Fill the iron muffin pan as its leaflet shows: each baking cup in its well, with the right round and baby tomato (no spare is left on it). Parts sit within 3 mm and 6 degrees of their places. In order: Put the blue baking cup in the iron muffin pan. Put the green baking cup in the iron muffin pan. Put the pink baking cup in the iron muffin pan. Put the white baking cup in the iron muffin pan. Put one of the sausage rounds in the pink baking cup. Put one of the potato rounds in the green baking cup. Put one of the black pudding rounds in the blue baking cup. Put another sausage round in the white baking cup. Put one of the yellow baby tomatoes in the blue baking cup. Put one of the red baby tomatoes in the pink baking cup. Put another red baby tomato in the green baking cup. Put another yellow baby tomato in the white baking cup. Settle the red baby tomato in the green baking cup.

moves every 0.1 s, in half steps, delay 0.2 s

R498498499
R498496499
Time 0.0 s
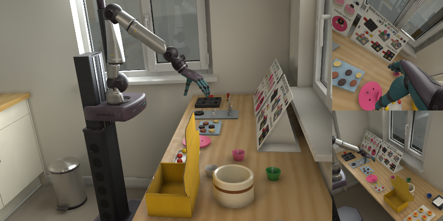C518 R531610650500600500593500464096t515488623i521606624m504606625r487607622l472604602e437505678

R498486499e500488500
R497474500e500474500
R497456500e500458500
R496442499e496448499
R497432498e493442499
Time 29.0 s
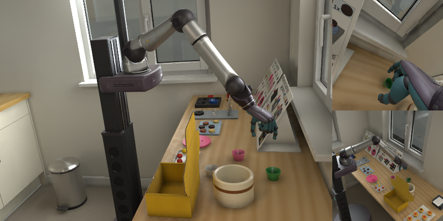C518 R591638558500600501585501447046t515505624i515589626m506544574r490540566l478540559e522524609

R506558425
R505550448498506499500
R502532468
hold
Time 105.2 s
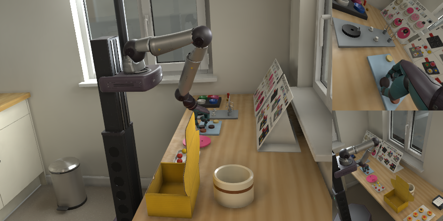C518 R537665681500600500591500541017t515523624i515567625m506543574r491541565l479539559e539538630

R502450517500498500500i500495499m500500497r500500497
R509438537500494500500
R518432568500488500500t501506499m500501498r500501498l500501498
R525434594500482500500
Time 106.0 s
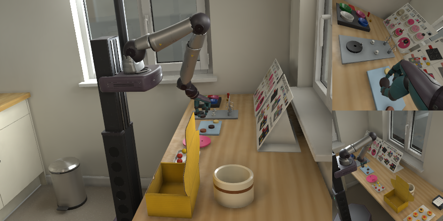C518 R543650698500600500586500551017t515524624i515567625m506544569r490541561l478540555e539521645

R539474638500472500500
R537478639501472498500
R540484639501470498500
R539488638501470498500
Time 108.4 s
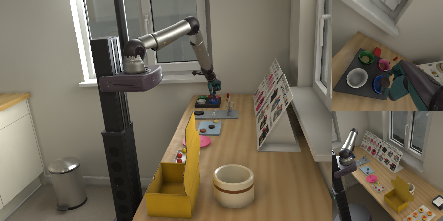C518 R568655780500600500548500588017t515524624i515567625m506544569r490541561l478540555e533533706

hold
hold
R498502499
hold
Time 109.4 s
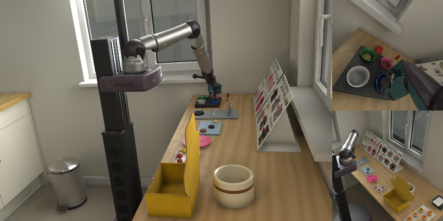C518 R568659780500600500548500588018t515523624i515568625m506544569r490541561l478540555e534536706

Rt500495500i500505500
Rt500494500i500508500m500500502r500500502l500500502
Rt500496500r500499503
Rt500499500m500499504r500498503
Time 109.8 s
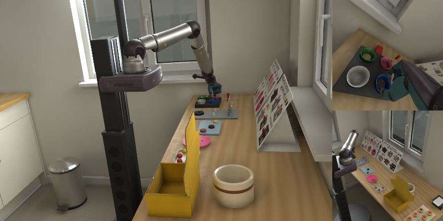C518 R568659780500600500548500588025t515518624i515573625m506544569r490541561l478540555e534536706

Rm500499504r500499503l500500502
Rm500500503
R497494498
R495480491r500500501l501500501
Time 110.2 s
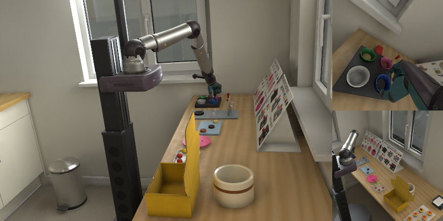C518 R568659780500600500548500588028t515517624i515577625m506543574r490540565l478540558e534536706

R492460478500504500500
R486444450500508500500l501499501
R477436420500514500500
R469442391500518500500e511420422
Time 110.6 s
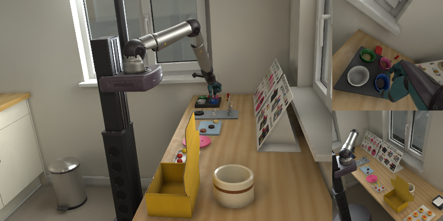C518 R567653776500600500550500587028t515517624i515577625m506544574r490540566l479539559e534531704

R464450372500522500500e513426406
R461460359499526502500e514438399
R459468355499528502500
R458476354499530502500
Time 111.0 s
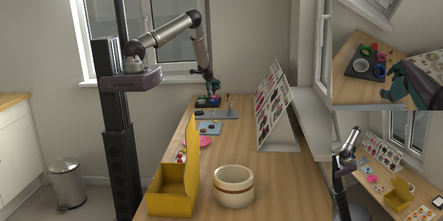C518 R562646757500600500560500580028t515517624i515577625m506544574r490540566l479539559e536519691

R456482353500532500500
R457488351500534500500
R457492351500534500500
R457496351500534500500
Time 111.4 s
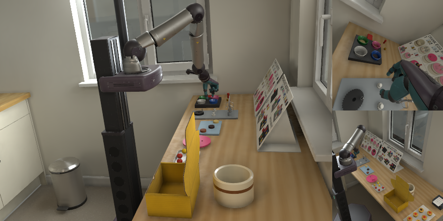C518 R556643737500600501571500570028t515517624i515577625m506544574r490540566l479539559e537513674

R457500351499532502500
R457504351499532502500e497504395
R457508351499532502500e493510393
R456512353500532500500e491518389
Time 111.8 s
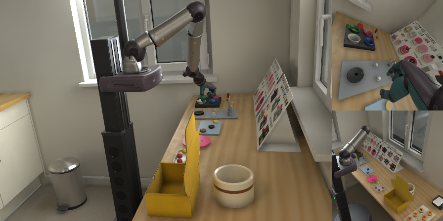C518 R550643714500600500583500556028t515517624i515577625m506544574r490540566l479539559e537512658

R458518354500532500500e487524388
R456522356500530500500e482530384
R460528358500526500500e477536385
R462534371500522500500e475540390
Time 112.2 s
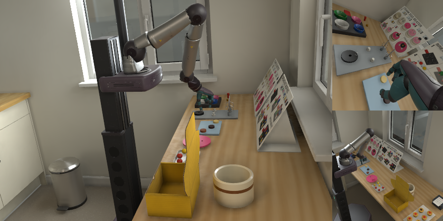C518 R544646691500600500591500541028t515517624i515577625m506544574r490540566l479539559e535515640

R466538386500518500500e475542403
R471538411500514500500e478542424
R478534434e484536444
R487522462500506500500e489526466
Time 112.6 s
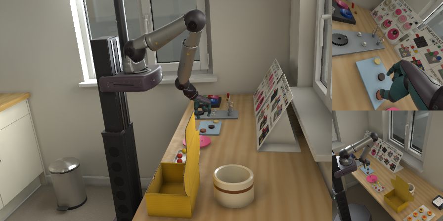C518 R539651672500600501595500531028t515517624i515577625m506544574r490540566l479539559e531522624

R492512481e494514482
R496504492e498506493
Re500502500
hold
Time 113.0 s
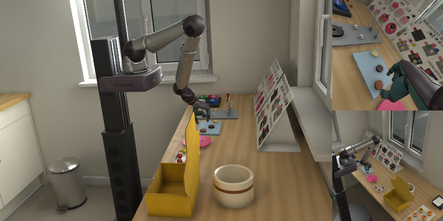C518 R538654668500600501596500529028t515517624i515577625m506544574r490540566l479539559e530525620

hold
R498524499
R498550499
R498564499
R498562499
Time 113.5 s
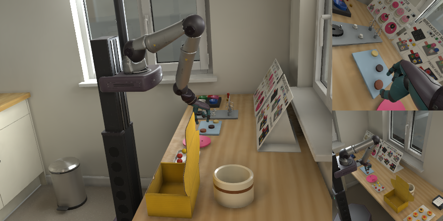C518 R538656667500600500596500529028t515517624i515577625m506544574r490540566l479539559e531528620

R497544500
hold
R497510500498500499500
R497502500
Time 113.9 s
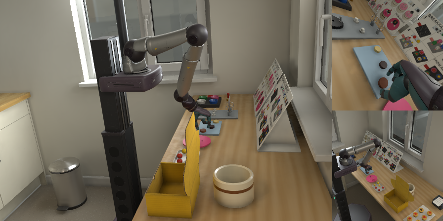C518 R538665667500600501596500529028t515517624i515577625m506544574r490540566l479539559e533537619

hold
hold
Rt500506500i500494500
Rt500512500i500488500
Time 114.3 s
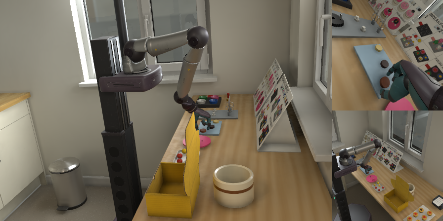C518 R538665667500600500596500529028t515517624i515577625m506544574r490540566l479539559e534537620

Rt500502500i500498500
Rt500505499i500495499m500500498r500501498l500500498
R498496499i501496499m500500497r500500497
R498484499t500506499i500495499m500500497r500500497l500500497
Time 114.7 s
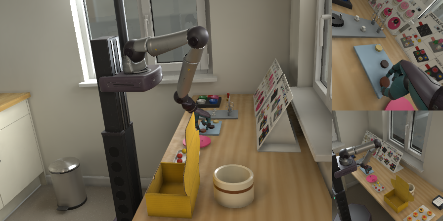C518 R538665667500600500596500529018t515524624i515570625m506544574r490540565l479539559e534537620

R499468504m500500497r500500497e492466497
R499448520500496500500m500500497r500501498l500501498
R502434542500490500500
R504430575500484500500r500501499
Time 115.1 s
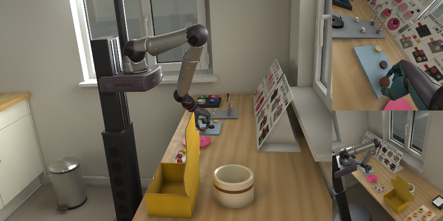C518 R538662668500600500596500529016t515525624i515569625m506544570r490540562l478540556e533533620

R507432600500478500500
R510440623500474500500
R508450634500470500500
R508460641500468500500
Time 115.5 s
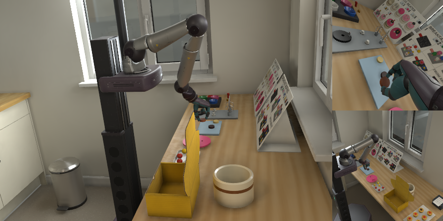C518 R539651681500600500592500538016t515525624i515569625m506544569r490541561l478540555e535522631

R508466644500466500500e514466614
R508472647502466501500
R507476649502464501500
R510482648503462500500
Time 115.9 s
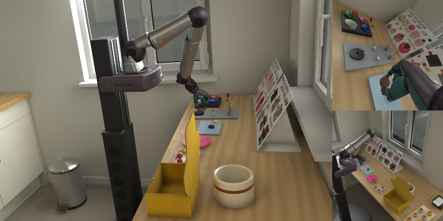C518 R541646703500600499584500554016t515525624i515569625m506544569r490541561l478540555e538516649

R510486648501462498500
R510490648501462498500
R510492648501462498500
R510498648500462500500
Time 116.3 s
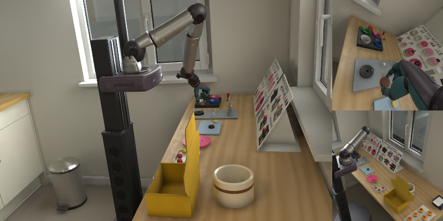C518 R543644729500600500570500572016t515525624i515569625m506544569r490541561l478540555e538514667

R510502648500464500500e489514601
R508506647500466500500
R508510647503466500500
R507516646503468500500
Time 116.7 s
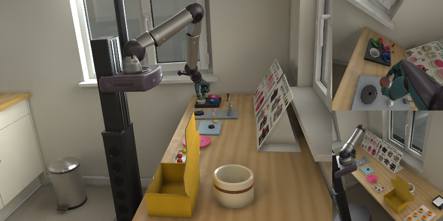C518 R545644750500600499557501582016t515525624i515569625m506544569r490541561l478540555e536515683

R508522641501470498500
R508528629501476498500
R506530612501480498500
R504532588501486498500
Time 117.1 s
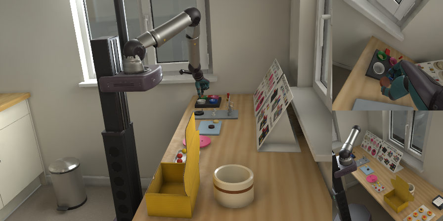C518 R547648772500600500542500591016t515525624i515569625m506544569r490541561l478540555e533521699

R503528564501490498500
R500520538
hold
R498504506
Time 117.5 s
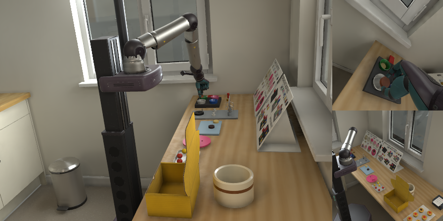C518 R548653785500600500536500593016t515525624i515569625m506544569r490541561l478540555e530528708

hold
hold
hold
R498510499
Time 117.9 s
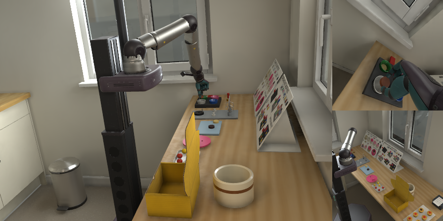C518 R548653785500600500536500593016t515525624i515569625m506544569r490541561l478540555e530529709

R497522498
R497530498
R497528498
R497520498
R497510498500500500500
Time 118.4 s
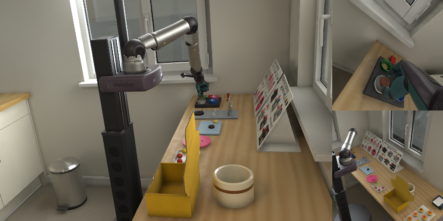C518 R548657785500600500536500593016t515525624i515569625m506544569r490541561l478540555e531533709

hold
hold
hold
Rt501503500i501497500
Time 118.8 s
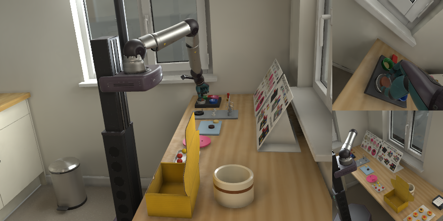C518 R548659785500600500536500593016t515525624i515569625m506544569r490541561l478540555e532534709

Rt500501500i500499500
Rt500499500i500501500
Rt500497500i500503500
Rt500495500i500505500
Rt500494500i500505500m500500502r500500502l500500502
Rm500500504l501499503
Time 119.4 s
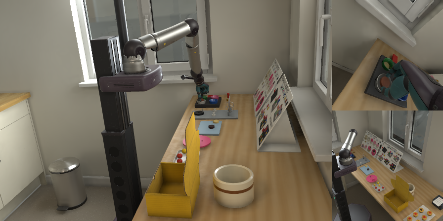C518 R548659785500600500536500593021t515522624i515573625m506544569r490541561l478540555e532534709

Rm500500504r500500502
Ri500501500m500500503r500500502l500499502
Rm500500502r500500502l500500502
R500496500
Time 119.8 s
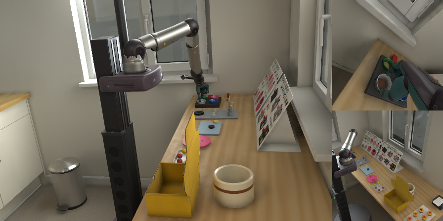C518 R548659785500600500536500593027t515518624i515576625m506544573r490541564l479539559e532534709

R506484502500498500500r500499501
R517470508r500499501
R539462518500494500500
R563462530500490500500
R587468538500486500500
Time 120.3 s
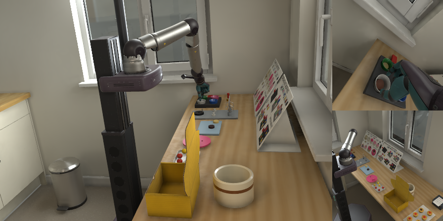C518 R549656785500600500535500594027t515518624i515576625m506544574r490540566l479539560e531532709

R602478542500484500500
R599490543500486500500
R588498537500488500500
R569506529501490498500
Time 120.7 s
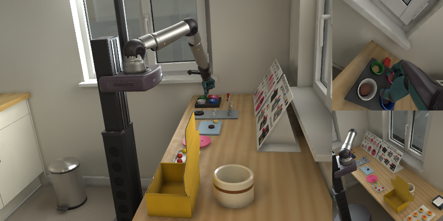C518 R563652792500600500528500596027t515518624i515576625m506544574r490540566l479539560e531537711

R552510521
R531508512
hold
hold
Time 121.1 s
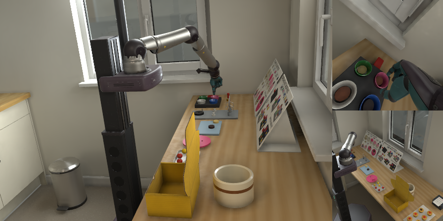C518 R574654797500600500523500597027t515518624i515576625m506544574r490540566l479539560e531546713

hold
hold
hold
Rt500505500i500495500
hold
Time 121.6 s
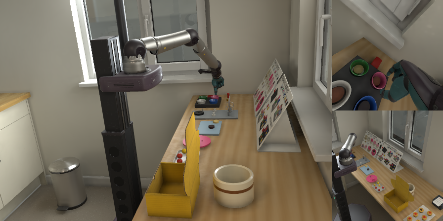C518 R575654797500600500523500597027t515518624i515576625m506544574r490540566l479539560e531547713

Rt500505500i500495500
Rt500504500i500495500
Rt500504500i500495500
Rt500504500i500494500
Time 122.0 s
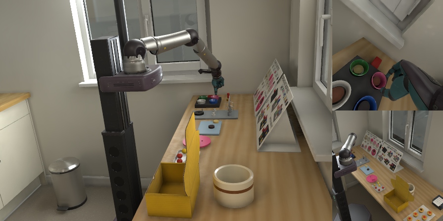C518 R575654797500600500523500597019t515524625i515570626m506544574r490540566l479539560e531547713

Rt500505500i500494500
Rt500505500i500494500
Rt500505500i500494500
Rt500505500i501494500
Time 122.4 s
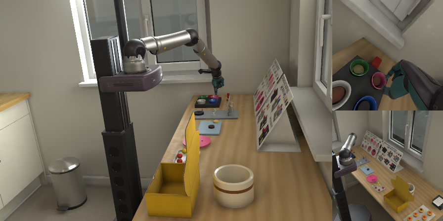C518 R575654797500600500523500597009t515529625i515563626m506544574r490540566l479539560e531547713

Rt500505500i501495500
Rt500505500
Rt500503499i500495499
Rt500504498i500495498m500500497r500501498l500500498
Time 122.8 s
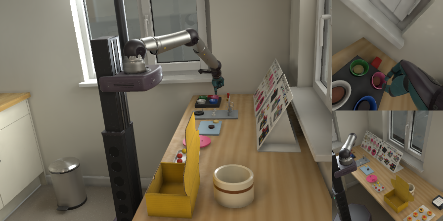C518 R575654797500600500523500597000t515535625i516557626m506544574r490540566l479539560e531547713

Rt500501500i500501500m500500501r499500500l500499500
Rm500500501r500500501
R493504502l500500501
R487516510
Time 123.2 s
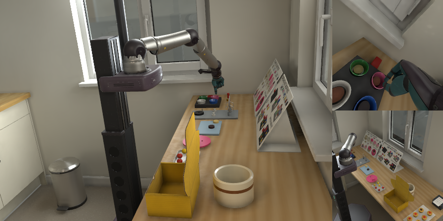C518 R575654797500600500523500597000t515537624i516555625m506544574r490540565l479539559e531547713

R480532515
R482546513
R484550510
R492544504
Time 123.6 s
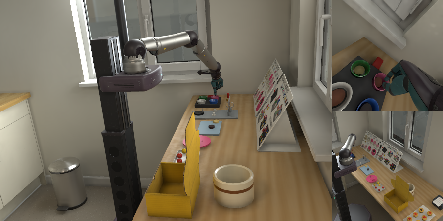C518 R574658799500600500523500597000t515537624i516556625m506544574r490540566l478539560e530551715

R494532501
hold
hold
hold
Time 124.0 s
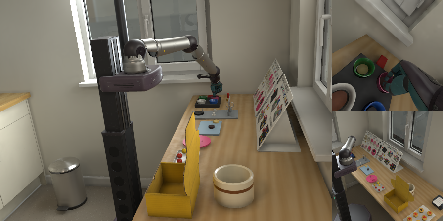C518 R573664800500600500523500597000t515537624i516556625m506544574r490540566l478539560e529557716

hold
R498500499
hold
R500500497
R500500497
R502500497
Ri499501500
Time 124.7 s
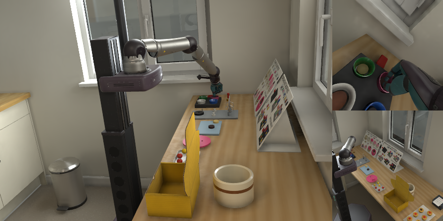C518 R573664800500600500523500597000t515537624i516556625m506544574r490540566l478539560e529558716

hold
R500496497
R498476496
R501454493i499501501
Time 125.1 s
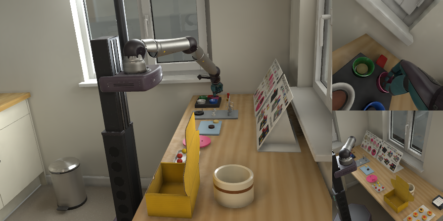C518 R573664800500600500523500597000t515538624i516556625m506544574r490540566l478539560e529558716

R507438488
R511438480i500499500
R509456482
hold
